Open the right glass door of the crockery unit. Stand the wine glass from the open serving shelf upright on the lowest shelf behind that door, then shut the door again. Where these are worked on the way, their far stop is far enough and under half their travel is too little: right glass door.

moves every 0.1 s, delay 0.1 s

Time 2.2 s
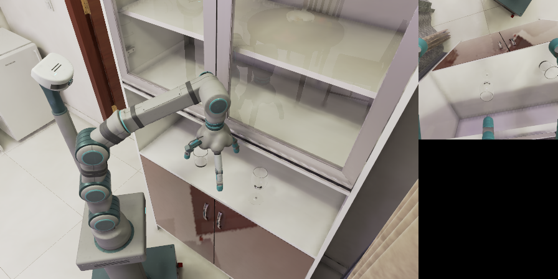C544 R503704431500600500485500599185t500394679i591553679m409553679e405676424

hold
R501500498502502499500
R503501494504506498500
R504502490507510498500
R506503487509512497500
R508502485512515497500
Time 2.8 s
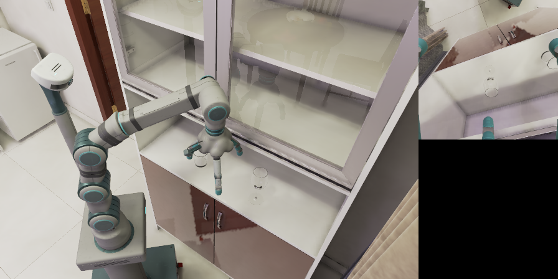C544 R505705428503600508496492600185t500394679i591553679m409553679e404675423

R509502484514518498500
R511502484516519499500
R512501485517519499500
R512500487518519500500
R513499488518519502500
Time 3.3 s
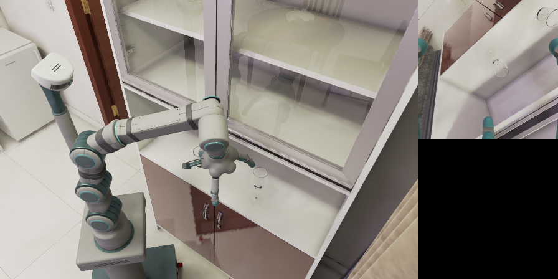C544 R511706420513593534529463588185t500394679i591553679m409553679e404675420

R514499490518519503500
R514498492519518504500
R514496493519518504500
R515496494519517505500
R515495496520517505500
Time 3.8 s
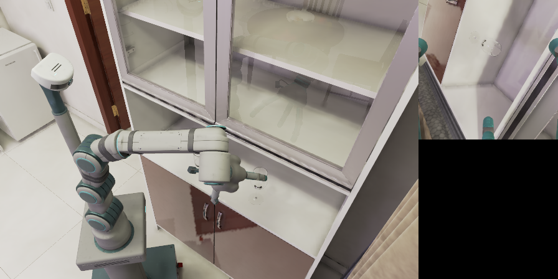C544 R519704416524577559559440554185t500394679i591553679m409553679e408676417

R516495498520517505500
R516494499520516505500
R517495499521516505500
R517494499521516505500
R517494500521515506500
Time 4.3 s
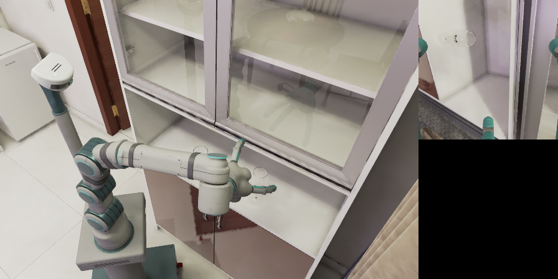C544 R529700416539554575576436506185t500394679i591553679m409553679e410677414

R517495499521515506500
R516496498521515506500
R516497497521515506500
R516499496521514506500
R516500495522514507500
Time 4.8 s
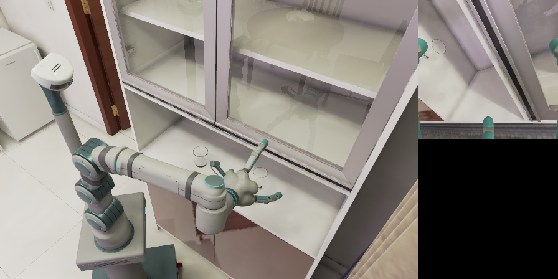C544 R540697415556528578579453460185t500394679i591553679m409553679e408677413

R516500495522513507500
R515501495521512506500
R514502496519510506500
R513502499516508505500
R512502502514506504500
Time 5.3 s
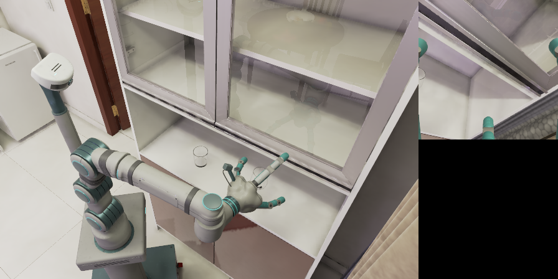C544 R549697412571507570570485430185t500394679i591553679m409553679e407677413

R509501504511504504500
R507501505507502503500
R504500504504500501500
hold
hold
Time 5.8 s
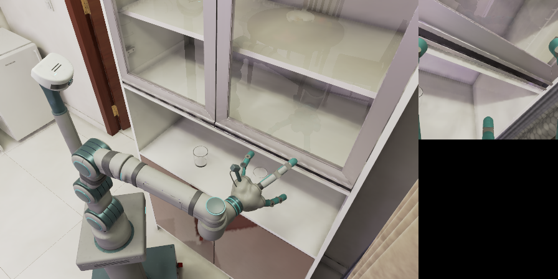C544 R553697414574500567567500426185t500394679i591553679m409553679e408677413

R500499501
R503499506499501500500
R505499510
R508500512
R510500513
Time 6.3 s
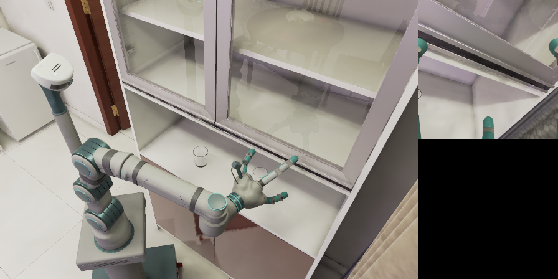C544 R554697417574500567567500426185t500394679i591553679m409553679e408677414

R509500512
R507500511
R506500509
R506500508
R506500508
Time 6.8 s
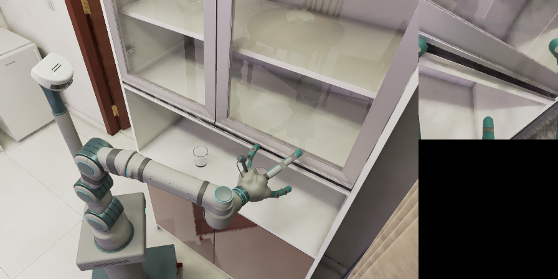C544 R559697423574500567567499426185t500394679i591553679m409553679e410677414

R506501509501500501500
R505505507503501505500
R503510504506501509500
R501513503509501512500
R499515503510502514500
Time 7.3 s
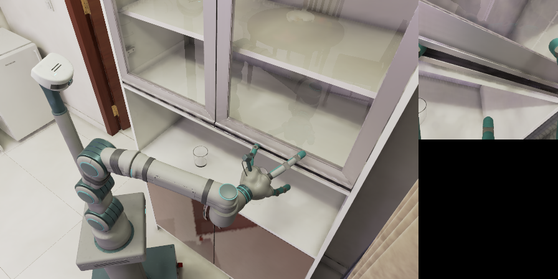C544 R561700426573503568568511427185t500393678i591553679m409553679e412678414

R498515504510502515500
R497515504510502515500t500502501
R496513504510501514500
R496511503508501512500
R498506501504501507500t500502501
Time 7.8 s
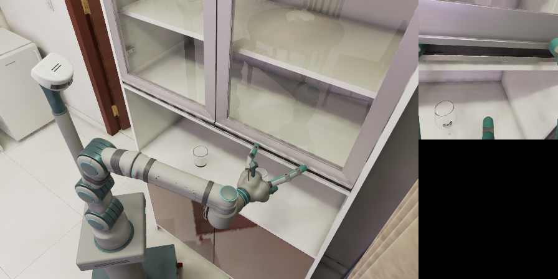C544 R559708428572508569560542432185t500393679i591553679m409553679e412678414

R500501500501501503500
hold
Rt500503501
R500499500
R497500496
R494500491500500500500
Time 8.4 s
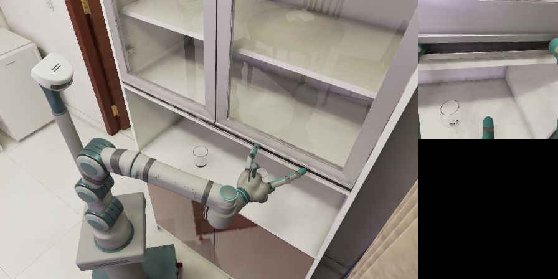C544 R558709428572510569558546433185t500394679i591553679m409553679e411678414

R493500487500499500500
R492500485500497500500
R490499480500496499500
R490497479500495497500
R494494481498496494500
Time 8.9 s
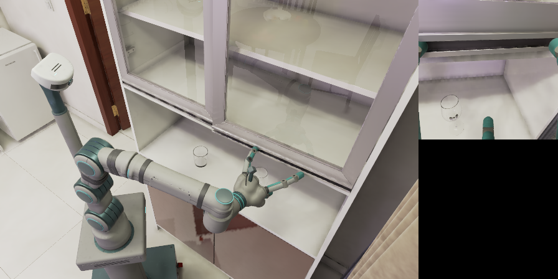C544 R555709422572511569558545432185t500394679i591553679m409553679e410677414

R496492482495497491500t500501500
R496489481494497489500
R495489478493497489500
R492493471495497493500t500499499
R489496464498496496500
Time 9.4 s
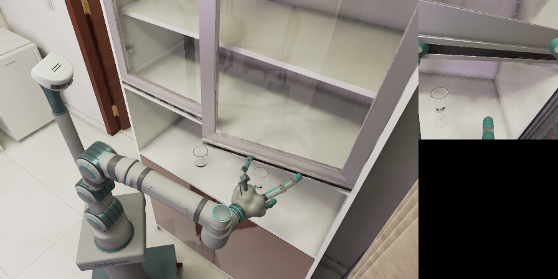C544 R552704411569506572568527432185t500396679i591553679m409553679e413678410

R490498458500495498500t500499499
R492499455500495499500t500498499
R495500455500495500500t500497499
R497500456500496500500
R500500456501496500500t500496499
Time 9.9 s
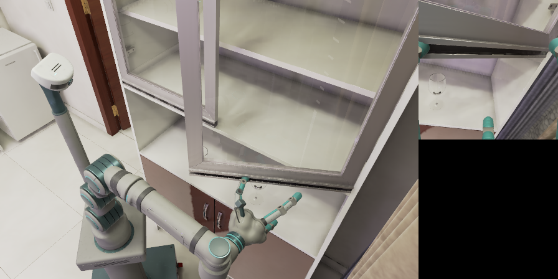C544 R547703388564506577574524437185t500397679i591553679m409553679e421683399

R503499457500496499500
R505496462499496496500t500495499
R506493469498497493500t500494498
R506492475497498491500
R506491480496498490500t500493497
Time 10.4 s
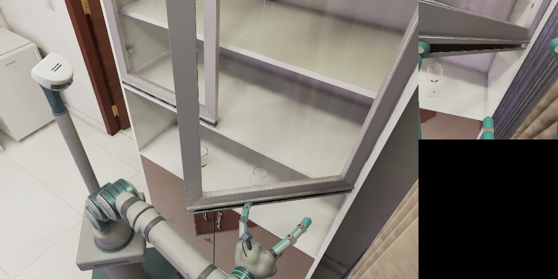C544 R549702366559505581579519441185t500397680i591553679m409553679e432693383

R506491483497498491500t500493497
R505493485498498493500t500493497
R504494488498498494500t500493497
R503494492498499495500
R502496495499499496500
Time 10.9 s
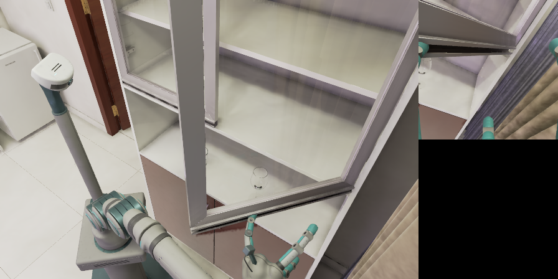C544 R552698357557502582582504443185t500396680i591553679m409553679e438702374

R499497496500499497500t500493497
R492498492500500499500
R483498488500501499500t500494497
R476499480500503499500
R474499473500503500500
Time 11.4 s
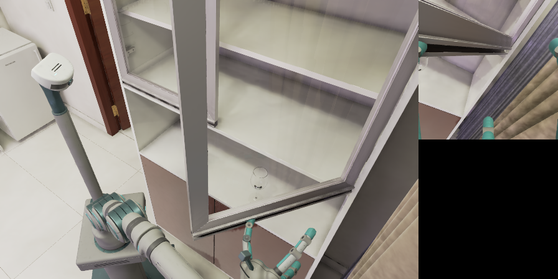C544 R549697352559501581581499441185t500394679i591553679m409553679e436702373

R475499470500503501500
R478499471501502500500t500496498
R484499477500502500500t500501500
R490501483t500504502
R496499492500501500500t500505502
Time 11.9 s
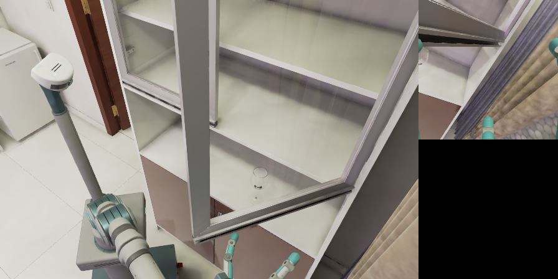C544 R537697337564501577577500436185t500389676i591553679m409553679e430701368

hold
R500499500t500502501
R500500500
R500501500t500507501i495497500m505497500
R500507501t500512500i490494500m510494500
